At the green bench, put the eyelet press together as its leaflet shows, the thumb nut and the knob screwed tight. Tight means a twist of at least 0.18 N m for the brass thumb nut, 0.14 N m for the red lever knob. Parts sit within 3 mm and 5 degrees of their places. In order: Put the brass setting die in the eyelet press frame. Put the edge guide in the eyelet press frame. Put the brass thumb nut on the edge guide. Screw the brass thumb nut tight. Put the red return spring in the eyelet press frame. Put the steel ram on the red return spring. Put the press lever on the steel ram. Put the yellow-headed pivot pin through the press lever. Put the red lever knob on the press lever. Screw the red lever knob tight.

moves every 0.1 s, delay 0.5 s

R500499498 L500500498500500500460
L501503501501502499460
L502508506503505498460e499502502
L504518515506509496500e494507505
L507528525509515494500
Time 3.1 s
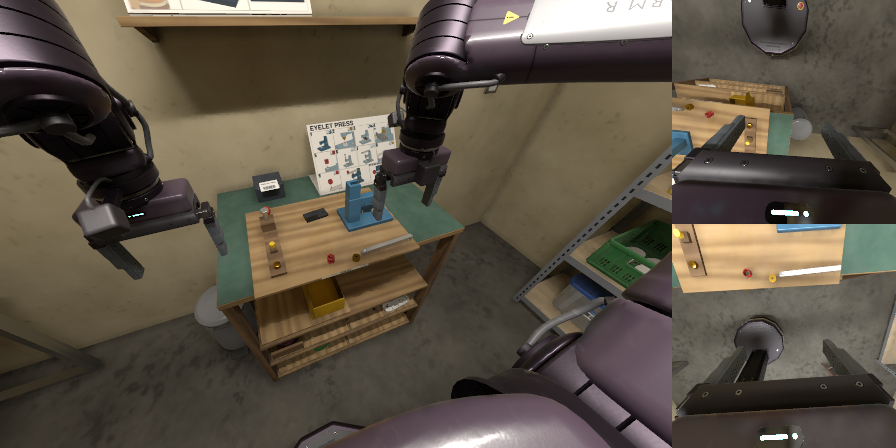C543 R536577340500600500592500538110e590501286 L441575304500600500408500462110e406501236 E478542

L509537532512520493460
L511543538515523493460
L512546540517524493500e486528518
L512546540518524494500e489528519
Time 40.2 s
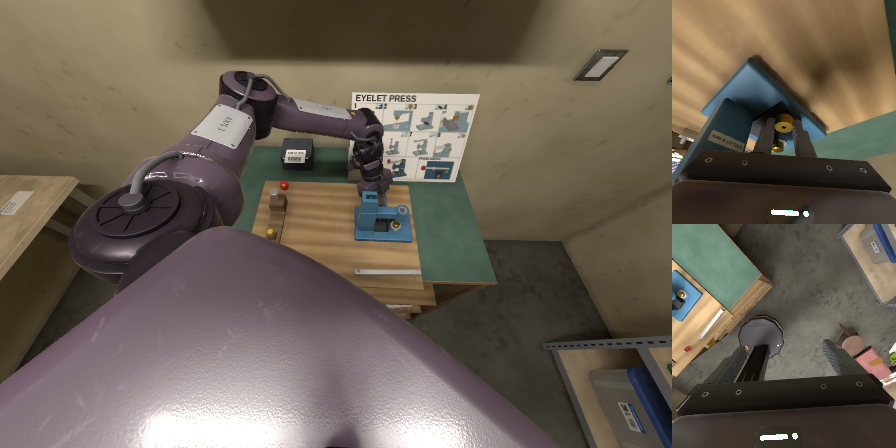C560 R617571252500600500577500436110e594495179 L539662355529590468574500567025e461563344 E540559

L497501498501537501510
L497501499501534500503
L497500499501526500500
L499499499501515500500
hold
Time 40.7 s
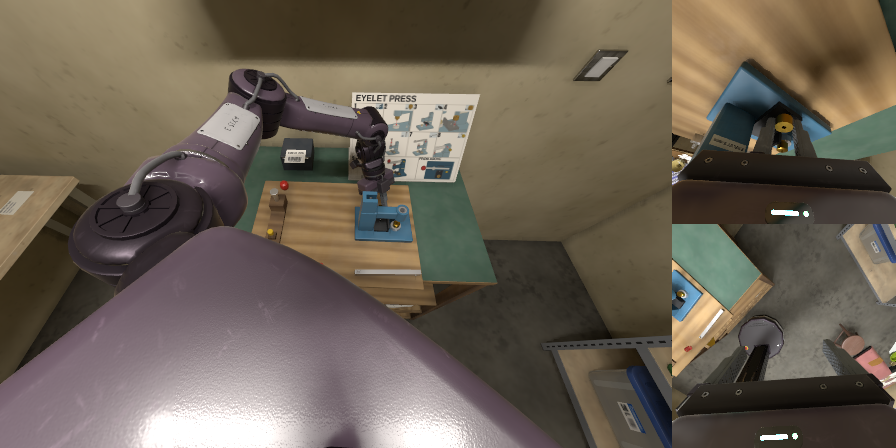C560 R617571252500600500577500436110e594495179 L539662355524590463584500555025e467562344 E540559

L498499499
hold
hold
hold
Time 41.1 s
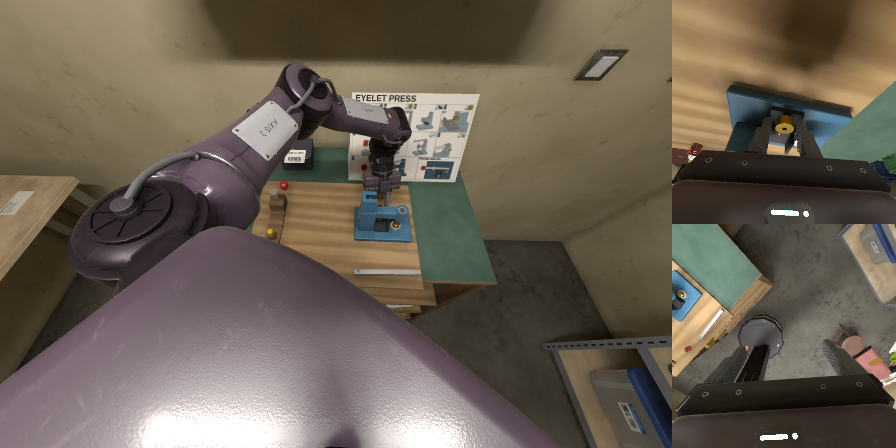C560 R616571252500600500577500436110e593495179 L538662355504590457600500509035e486559340 E540559

L498500494
L497500489
L500500491
L502500498
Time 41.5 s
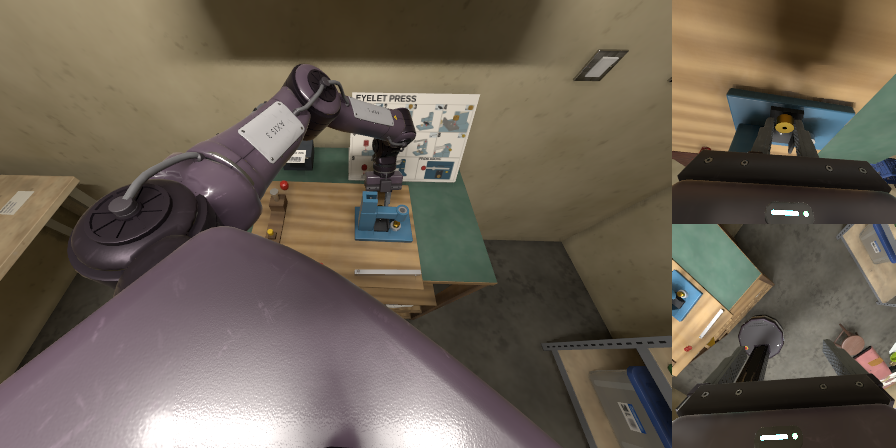C560 R616571252500600500577500436110e594495179 L539662355502590457600500504028e488559339 E540559

L502500510
L499499519
L497498514500500499500
L494499502
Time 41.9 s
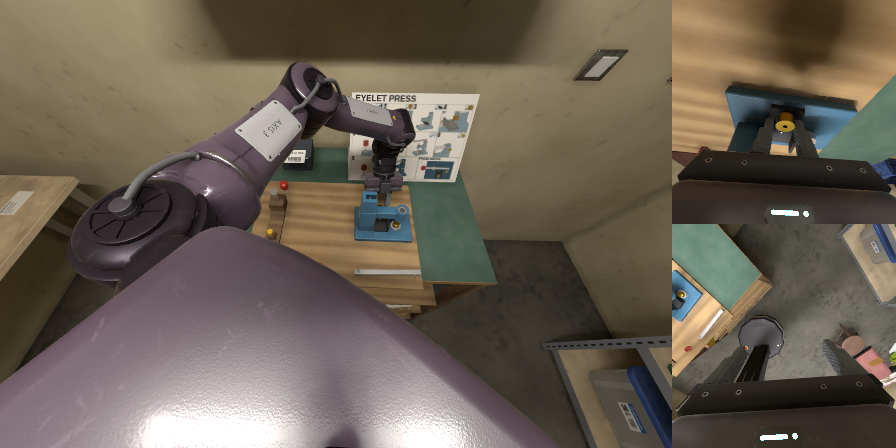C560 R616571252500600500577500436110e594495179 L538662354502590457600500504028e486559340 E540559

L494499488
L497499479
L500499483
L503499494
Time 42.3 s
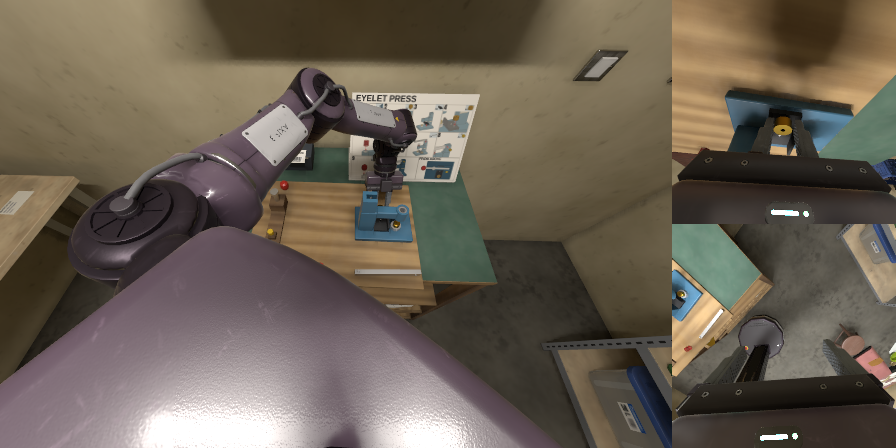C560 R617571252500600500577500436110e594495179 L539663356501590457600501505028e491560338 E540559

L502499508
L499499519
L496499515
L494500503
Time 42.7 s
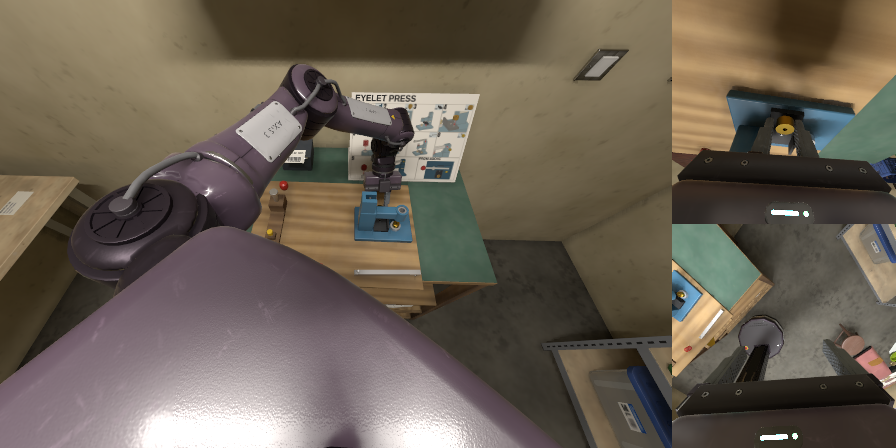C560 R616571252500600500577500436110e594495178 L538662355502590457600500505028e486559340 E540559

L494500488
L497499478500500500500
L500498482
L503499494
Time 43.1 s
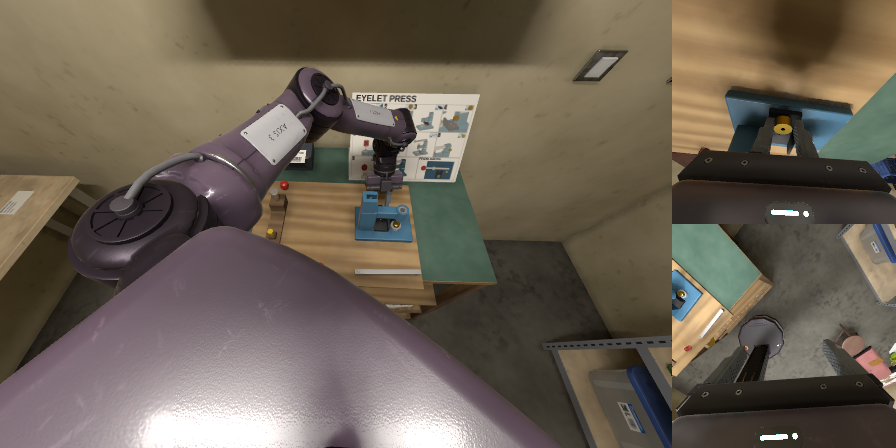C560 R617571252500600500577500436110e594495179 L539662357502590457600500505028e491560338 E540559

L502499509
L499500519
L496499514
L495499502
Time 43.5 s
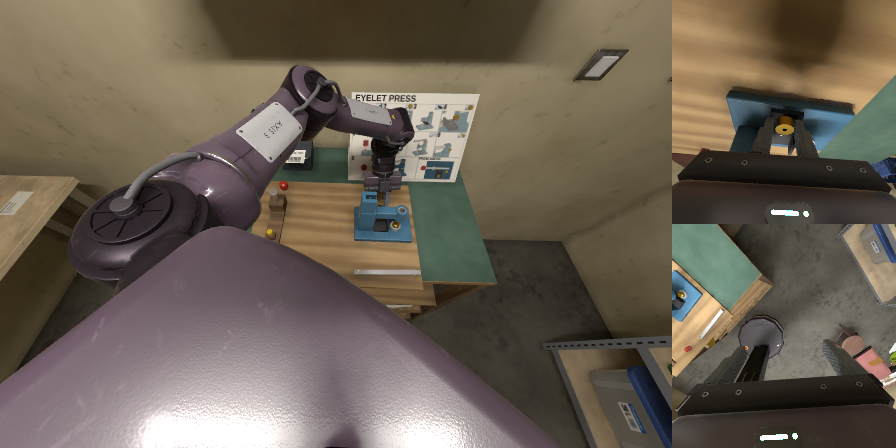C560 R616571252500600500577500436110e594495178 L538663354502590457600500505028e486559340 E540559

L495500488
L497499478
L500498483
L502499494
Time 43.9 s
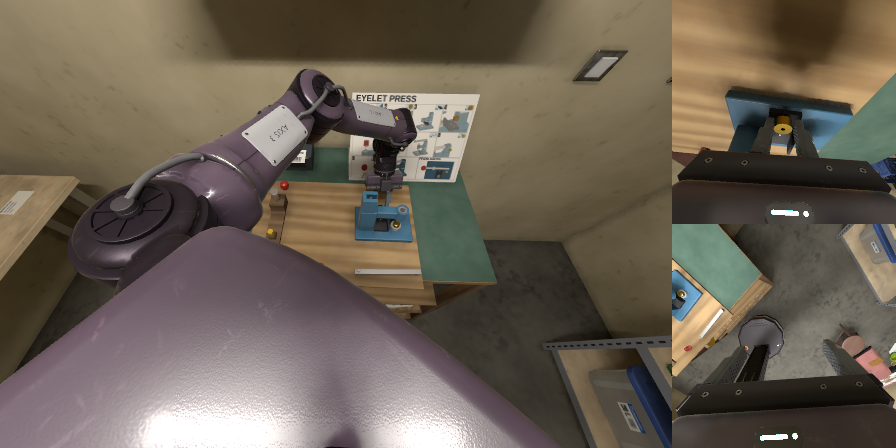C560 R617571252500600500577500436110e594495179 L539662356502590457600500505028e491561338 E540559

L502500509
L499500519
L497499514
L495499503
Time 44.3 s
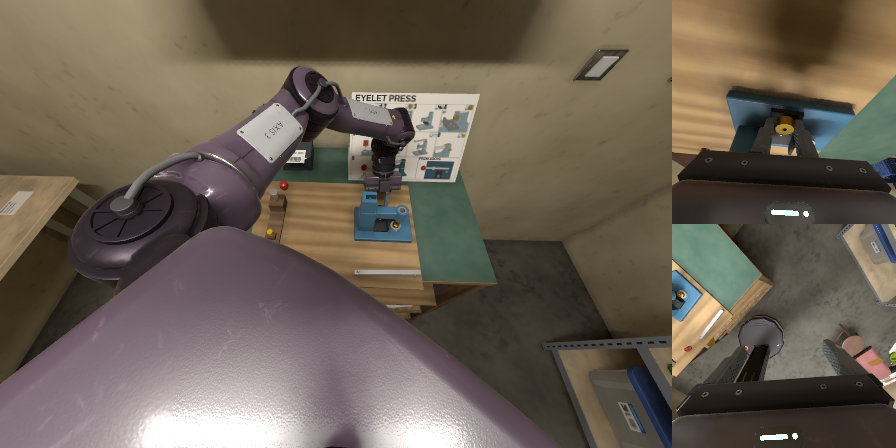C560 R616571252500600500577500436110e594495178 L538663355502590457600500505028e486560339 E540559

L494499488
L497498478
L500498482
L503499494
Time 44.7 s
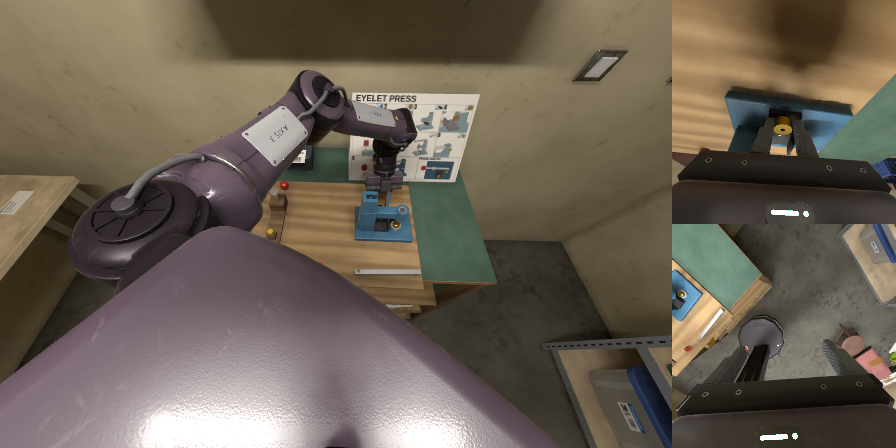C560 R617571252500600500577500436110e594495179 L539663357502590457600500504028e491561338 E540559

L502500508
L499500519
L497499515
L494499503
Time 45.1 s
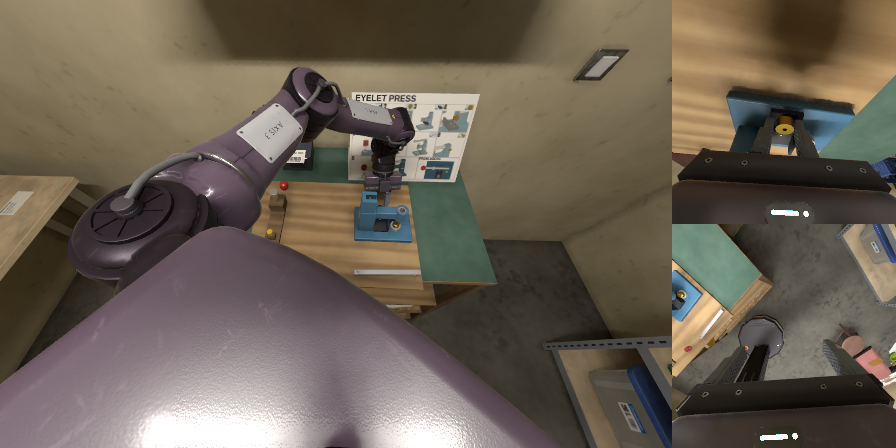C560 R616571252500600500577500436110e594495178 L538663354502590457600500504028e486560339 E540559

L494499488
L497498478
L501498482
L503499494
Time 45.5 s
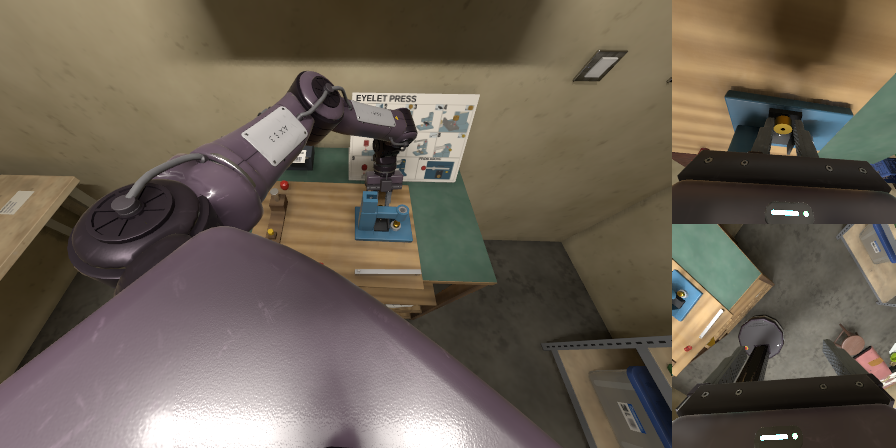C560 R617571252500600500577500436110e594495179 L539663356502590457600500505028e491561338 E540559

L502500509
L499500519
L497499514
L494499503
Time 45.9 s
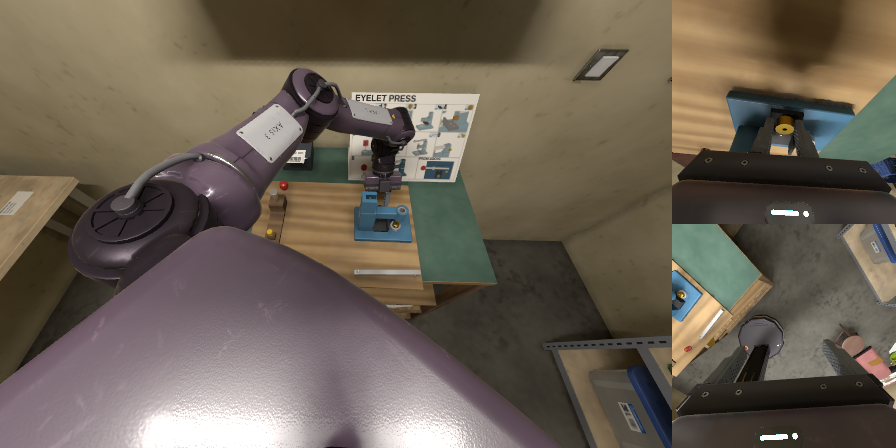C560 R616571252500600500577500436110e594495178 L538662354502590457600500504028e486560339 E540559

L494499488
L497499478
L501499482
L503498494
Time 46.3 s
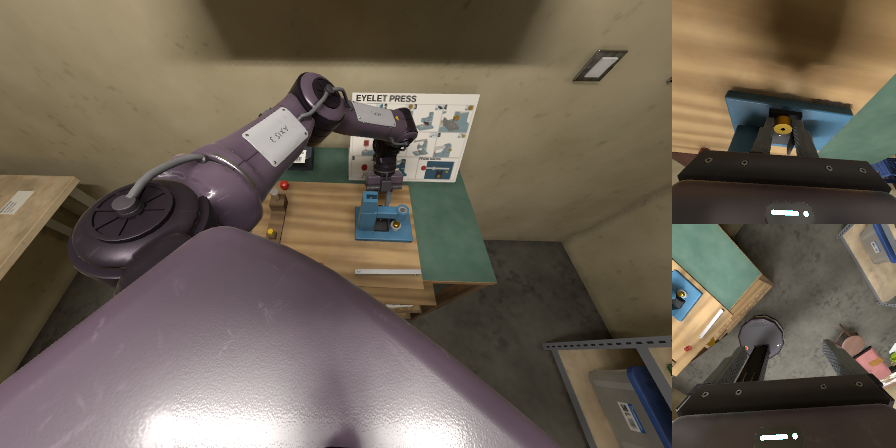C560 R617571252500600500577500436110e594495179 L539663357502590457600500505028e491562338 E540559

L502499509
L499500519
L497499514
L494499503
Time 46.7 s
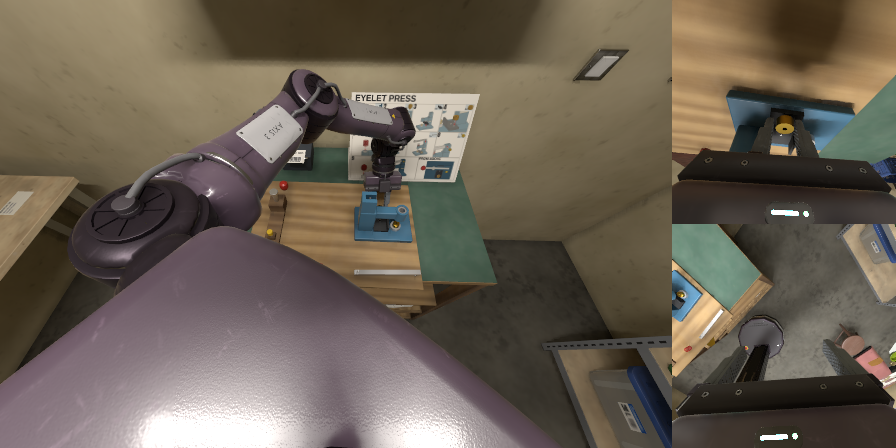C560 R616571252500600500577500436110e594495178 L538663354502590457600500504028e486561339 E540559

L494499488
L497499478
L500499482
L502499494
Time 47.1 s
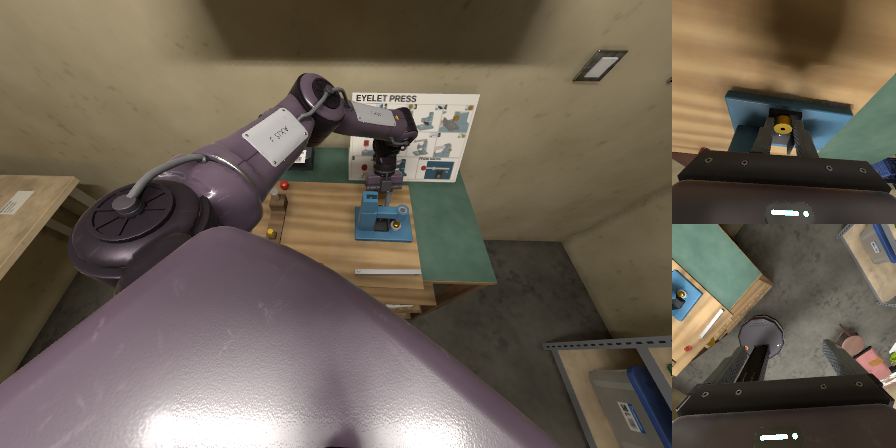C560 R617571252500600500577500436110e594495179 L539662357502590457600500504028e491562338 E540559

L502499509
L500500519
L497499514
L494499502
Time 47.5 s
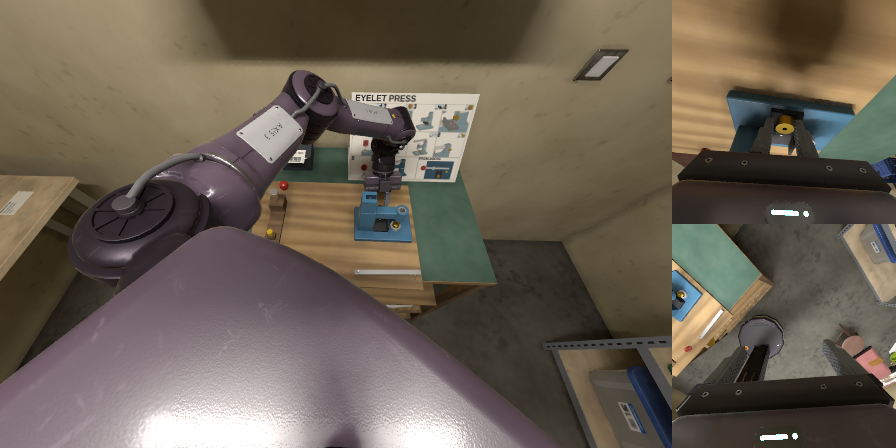C560 R616571252500600500577500436110e594495178 L538662354502590457600500505028e486561339 E540559

L494499487
L497499478
L501498483
L503499494
